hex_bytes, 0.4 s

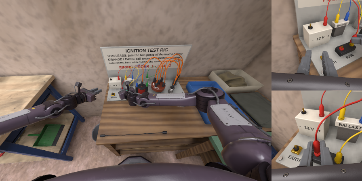R -104 531 489, -43 43 79, 88 0 48, 13. L -275 496 446, 40 42 81, 90 1 -44, 22. Base. Head -3 48. Camera 644, 0 75 67, 100 0 0

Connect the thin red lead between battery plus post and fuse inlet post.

83F7FA928800800800FFB7D67997C5800800800CC6800800800800800
